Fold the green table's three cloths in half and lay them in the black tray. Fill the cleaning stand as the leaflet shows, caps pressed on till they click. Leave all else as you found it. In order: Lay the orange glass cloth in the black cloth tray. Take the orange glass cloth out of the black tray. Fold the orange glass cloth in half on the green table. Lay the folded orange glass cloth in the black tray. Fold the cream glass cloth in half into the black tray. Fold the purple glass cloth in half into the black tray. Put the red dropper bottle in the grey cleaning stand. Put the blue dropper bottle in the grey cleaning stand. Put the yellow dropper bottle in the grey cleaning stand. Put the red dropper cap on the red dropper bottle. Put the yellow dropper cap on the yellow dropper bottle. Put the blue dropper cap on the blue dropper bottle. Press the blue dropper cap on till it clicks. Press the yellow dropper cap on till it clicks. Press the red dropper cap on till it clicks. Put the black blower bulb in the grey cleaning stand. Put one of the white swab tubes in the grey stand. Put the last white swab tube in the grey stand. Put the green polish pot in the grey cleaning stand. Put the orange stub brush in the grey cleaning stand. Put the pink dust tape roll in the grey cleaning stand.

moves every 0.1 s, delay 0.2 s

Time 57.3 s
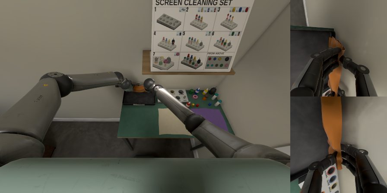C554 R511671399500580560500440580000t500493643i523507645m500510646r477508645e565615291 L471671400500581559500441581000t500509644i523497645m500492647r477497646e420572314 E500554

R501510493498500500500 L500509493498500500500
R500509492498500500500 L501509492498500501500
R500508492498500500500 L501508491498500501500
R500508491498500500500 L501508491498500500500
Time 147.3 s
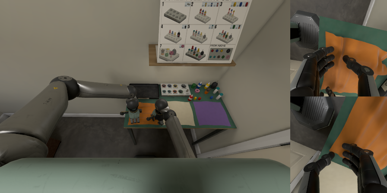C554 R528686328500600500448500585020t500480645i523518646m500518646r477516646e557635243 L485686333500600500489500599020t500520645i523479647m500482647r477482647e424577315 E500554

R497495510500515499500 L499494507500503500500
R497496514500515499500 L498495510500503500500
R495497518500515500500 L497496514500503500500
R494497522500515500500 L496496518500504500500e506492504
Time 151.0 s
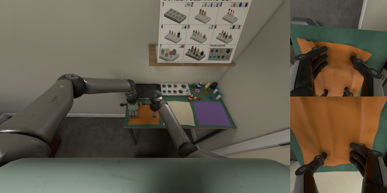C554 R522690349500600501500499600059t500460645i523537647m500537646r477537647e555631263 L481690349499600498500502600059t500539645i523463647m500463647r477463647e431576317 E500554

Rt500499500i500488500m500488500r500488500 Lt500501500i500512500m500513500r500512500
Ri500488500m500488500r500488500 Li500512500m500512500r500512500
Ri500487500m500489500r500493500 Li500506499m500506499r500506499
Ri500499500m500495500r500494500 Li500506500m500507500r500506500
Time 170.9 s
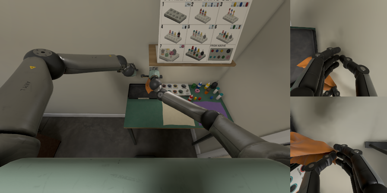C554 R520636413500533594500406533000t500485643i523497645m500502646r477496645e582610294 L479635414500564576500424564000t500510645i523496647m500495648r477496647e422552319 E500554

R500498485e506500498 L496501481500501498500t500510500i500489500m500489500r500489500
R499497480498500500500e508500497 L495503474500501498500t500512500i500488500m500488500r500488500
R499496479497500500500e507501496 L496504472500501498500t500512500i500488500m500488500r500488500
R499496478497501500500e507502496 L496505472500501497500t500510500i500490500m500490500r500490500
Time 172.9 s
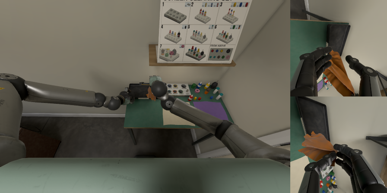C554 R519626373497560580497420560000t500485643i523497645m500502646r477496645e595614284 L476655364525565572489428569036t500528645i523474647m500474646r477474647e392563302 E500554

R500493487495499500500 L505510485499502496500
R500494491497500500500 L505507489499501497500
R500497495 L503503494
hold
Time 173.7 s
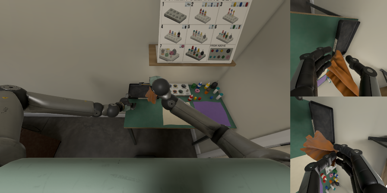C554 R519622367495567574496425567000t500485643i523497645m500502646r477496645e592618280 L478661357532564570486431571036t500528645i523474647m500474646r477474647e389571297 E500554

hold
hold
hold
hold
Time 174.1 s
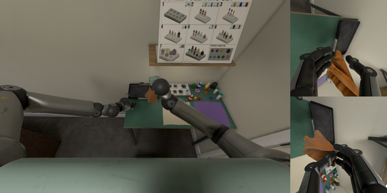C554 R519622367495567574496425567000t500485643i523497645m500502646r477496645e592618281 L478661357532564570486430571036t500528645i523474647m500474646r477474647e389571297 E500554

hold
hold
hold
hold
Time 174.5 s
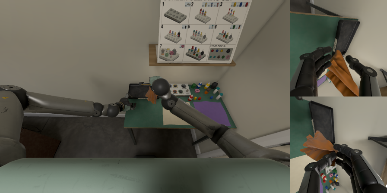C554 R519622367495567574496425567000t500485643i523497645m500502646r477496645e592618281 L478661357532564570486430571036t500528645i523474647m500474646r477474647e389571297 E500554

hold
hold
hold
hold
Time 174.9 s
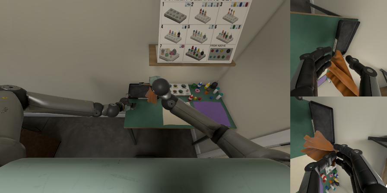C554 R519622367495567574496425567000t500485643i523497645m500502646r477496645e592618281 L478661357532564570486430571036t500528645i523474647m500474646r477474647e389571297 E500554

hold
hold
hold
hold
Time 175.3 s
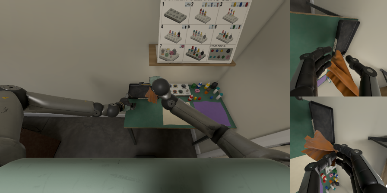C554 R519622367495567574496425567000t500485643i523497645m500502646r477496645e592618281 L478661357532564570486430571036t500528645i523474647m500474646r477474647e389571297 E500554

hold
hold
hold
hold
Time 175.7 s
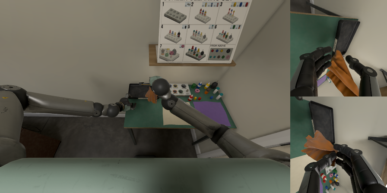C554 R519622367495567574496425567000t500485643i523497645m500502646r477496645e592618281 L478661357532564570486430571036t500528645i523474647m500474646r477474647e389571297 E500554

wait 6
L502499499498501496500t500502500i500498500m500498500r500498500
L504498500497501492500
L506497500495502489500
L508497501494502487500
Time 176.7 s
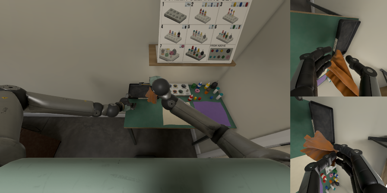C554 R519622367495567574496425567000t500485643i523497645m500502646r477496645e592618281 L479660357534564569485432572036t500528645i523474647m500474647r477474647e388571296 E500554

L509497502494502485500
L511498501493502485500
L512498502493502485500
L513499502493503485500
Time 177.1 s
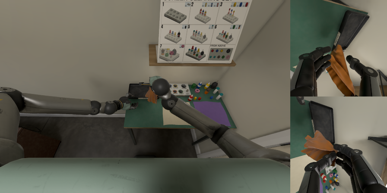C554 R519622367495567574496425567000t500485643i523497645m500502646r477496645e592618281 L482660357548562562475442577039t500529645i523472647m500472647r477472647e386571294 E500554

L513500502492503486500
L514500502491503487500
L516502503490503488500e511503509
L517503504488504489500e514503512
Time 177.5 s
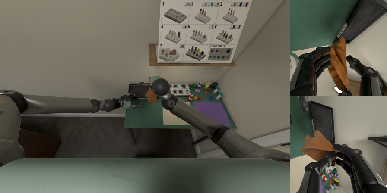C554 R519622367495567574496425567000t500485643i523497645m500502646r477496645e592618281 L488659359564556553466458584039t500530645i523472647m500472647r477472647e387573294 E500554

L518504505488504490500
L520505505488504490500
L519505504489504490500
L517505503491504491500
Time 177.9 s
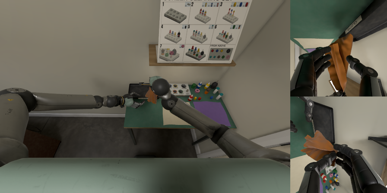C554 R519622367495567574496425567000t500485643i523497645m500502646r477496645e592618281 L495661360575552540465479591039t500530645i523472647m500472647r477472647e392576298 E500554

L513504502493503494500
L510502502495501496500
hold
L501500499
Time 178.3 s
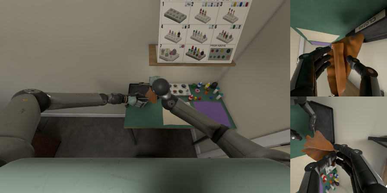C554 R519622367495567574496425567000t500485643i523497645m500502646r477496645e592618280 L503663362584546529469498595039t500530645i523472647m500472647r477472647e398581301 E500554

hold
hold
L504501501
L507502503
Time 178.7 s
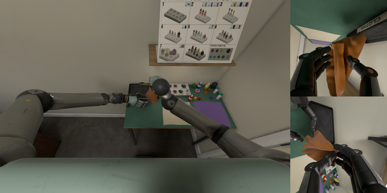C554 R519622367495567574496425566000t500485643i523497645m500502646r477496645e592618281 L504664362585546528469500595039t500530645i523472647m500472647r477472647e399582301 E500554

L511504505
L514506505
L515507505
L514506504
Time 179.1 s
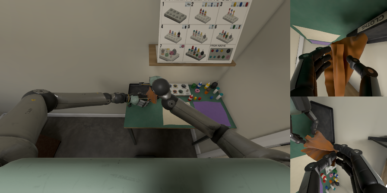C554 R519622367495567574496425567000t500485643i523497645m500502646r477496645e592618281 L508666364585545528469500595039t500530645i523472647m500472647r477472647e402583302 E500554

L511504502
L507503500
L504501499
hold
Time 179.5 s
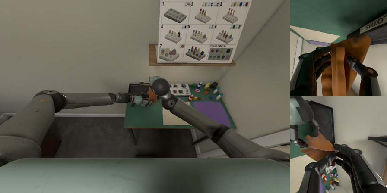C554 R519622367495567574496425567000t500485643i523497645m500502646r477496645e592618280 L513668366585545528469500595039t500530645i523472647m500472647r477472647e408586304 E500554

hold
hold
hold
Lt500499500i500501500m500501500r500501500
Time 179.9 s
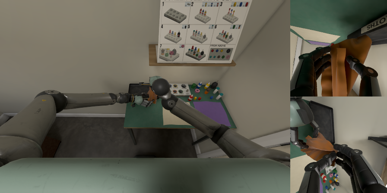C554 R519622367495567574496425567000t500485643i523497645m500502646r477496645e592618281 L514669366585546528469500595039t500530645i523472647m500472647r477472647e409587304 E500554

R500499498 Lt500495500i500505500m500504500r500505500
Lm500505500
Lt500495500i500505500m500505500r500505500
Lt500495500i500505500m500505500r500505500
Lt500495500i500505500m500505500r500505500
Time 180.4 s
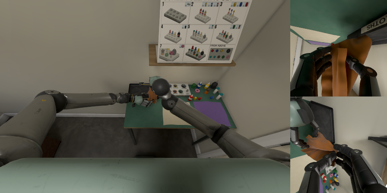C554 R519622366495567574496425567000t500485643i523497645m500502646r477496645e592618281 L514669366585546528469500595034t500527645i523475647m500475647r477475647e409587304 E500554

Lt500495500i500505500m500505500r500505500
Lt500495500i500505500m500505500r500505500
Lt500495500i500505500m500505500r500505500
Lt500495500i500505500m500505500r500505500
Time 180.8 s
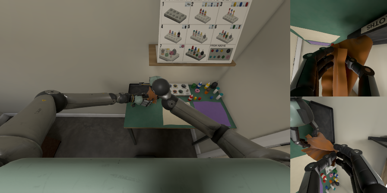C554 R519622367495567574496425567000t500485643i523497645m500502646r477496645e592618281 L514669366585546528469500595023t500521645i523481647m500481647r477481647e409587304 E500554

Lt500495500i500505500m500505500r500505500
Lt500495500i500505500m500505500r500505500
Lt500495500i500505500m500505500r500505500
Lt500495500i500505500m500505500r500505500
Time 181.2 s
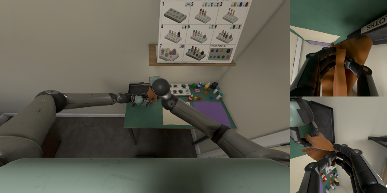C554 R519622367495567574496425567000t500485643i523497645m500502646r477496645e592618281 L513669366585546528469500595012t500516645i523486647m500486647r477486647e409587304 E500554

Lt500495500i500505500m500505500r500505500
Lt500495500i500505500m500505500r500505500
Lt500495500i500505500m500505500r500505500
Lt500495500i500505500m500506500r500506500
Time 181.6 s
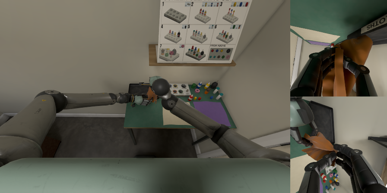C554 R519622366495567574496425567000t500485643i523497645m500502646r477496645e592618281 L513669366585546528469500595001t500511645i523492647m500492647r477492647e409587304 E500554

Lt500494500i500505500m500507499r500505500
Lt500497499i500502500m500504499r500502500
Lt500493497i500503499m500507497r500503499
Lt500489495i500504498m500509496r500504498
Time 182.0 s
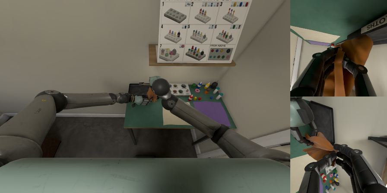C554 R519622367495567574496425567000t500485643i523497645m500502646r477496645e592618281 L514669366585546528469500595000t500509647i523497647m500493649r477498647e409587304 E500554

hold
hold
hold
hold
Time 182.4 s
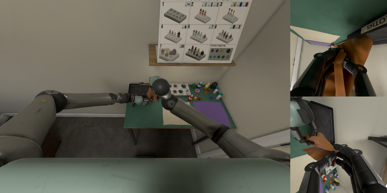C554 R519622367495567574496425567000t500485643i523497645m500502646r477496645e592618281 L514669366585546528469500595000t500508646i523501646m500493649r477501646e409587304 E500554

hold
hold
hold
hold
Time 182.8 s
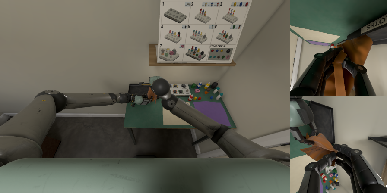C554 R519622367495567574496425567000t500485643i523497645m500502646r477496645e592618281 L514669366585546528469500595000t500508646i523502645m500493649r477502645e409587304 E500554

hold
hold
hold
hold
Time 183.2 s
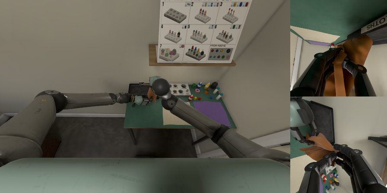C554 R519622367495567574496425567000t500485643i523497645m500502646r477496645e592618281 L514669366585546528469500595000t500508646i523502645m500493649r477502645e409587304 E500554

hold
hold
hold
R500499499 L495497499503499502500
R500500500 L489495499505498504500
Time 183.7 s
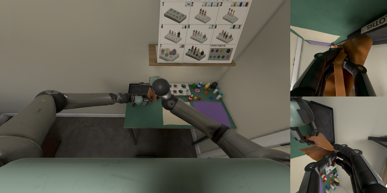C554 R519622367495567574496425567000t500485643i523497645m500502646r477496645e592618281 L513669366585546528469500595000t500508646i523502645m500493649r477502645e409587304 E500554

R500501501501500500500 L484492499507497506500
R501502501502501500500 L481491500509496507500
R501501501 L480489501511495508500e485487497
R501501501502501500500 L481490501511495508500e486487497
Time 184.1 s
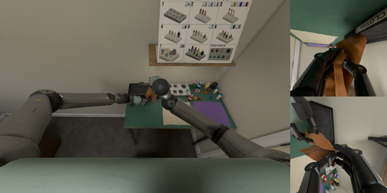C554 R518622367495566575496425566000t500485643i523497645m500502646r477496645e592618280 L509667366581548533466492594000t500508646i523502645m500493649r477502645e405584303 E500554

R501502501 L482489501510495508500
R502501502501501500500 L483489500510495508500
R501501501502500500500 L484488501509496509500
R501501501502500500500 L485489501507496510500
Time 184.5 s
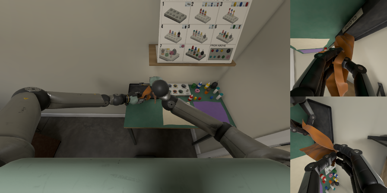C554 R519623368496564576497423564000t500485643i523497645m500502646r477496645e594616282 L500663368572551547462473588000t500507646i523502645m500492649r477502645e398578301 E500554

R501501501501501500500 L486488501507496511500
R501502500501501500500 L486488500506496512500
R501502501502501500500 L487487501506497512500
R501501501 L487487501506497512500
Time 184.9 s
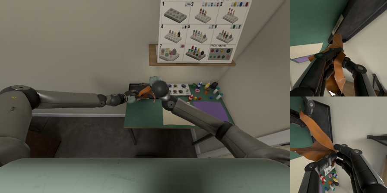C554 R519624370497563578497422563000t500485643i523497645m500502646r477496645e596614284 L493658369560555558462457581000t500507646i523502645m500492649r477502645e393574300 E500554

R501501501502500500500 L488486501506496512500
R501501501 L489486501506496512500
R502501501501501500500 L490486502506496512500e503487506
R501502501501501500500 L492486502506497512500e505488507
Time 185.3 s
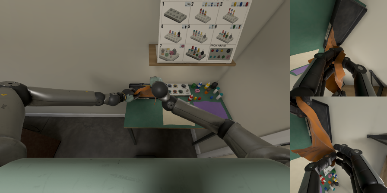C554 R520625370498561579498421561000t500485643i523497645m500502646r477496645e598612285 L486653370546559566467443575000t500507646i523502645m500492649r477502645e391569299 E500554

R501501502502501500500 L493485502505498513500
R501501501 L494485502503498514500
R501500501502501501500 L494484503502499514500
R501501501 L494483503502499514500
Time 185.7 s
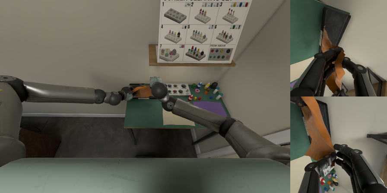C554 R520626372499559580498419559000t500485643i523497645m500502646r477496645e599610287 L482647371532561573476431568000t500507646i523502645m500492649r477502645e391564301 E500554

R501501501501500500500 L494483503502499514500
R500502501501501500500 L495483503501499514500
R500501501502501500500 L496483503501499513500
R501500501 L497485503501499511500
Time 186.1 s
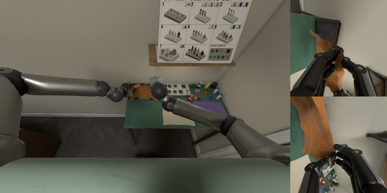C554 R520627373499558582500418558000t500485643i523497645m500502646r477496645e599609287 L479640373518564575490425566000t500507646i523502645m500492649r477502645e395558305 E500554

L498489502501499509500
R500500499501500500500 L499491501501499506500
hold
L500498499500500501500
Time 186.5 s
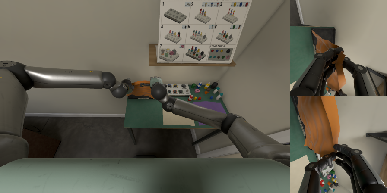C554 R521627374500556583500417556000t500485643i523497645m500502646r477496645e600607289 L477634374506564576502424564000t500507646i523502645m500492649r477502645e400556309 E500554

hold
hold
hold
hold
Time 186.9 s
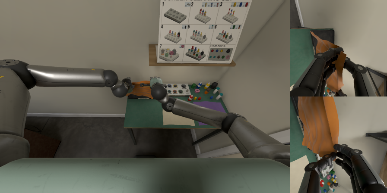C554 R520628374500556583500417556000t500486643i523497645m500502646r477496645e600607290 L477632374504564576504423564000t500507646i523502645m500492649r477502645e401556310 E500554

hold
R500499498
hold
R500499498
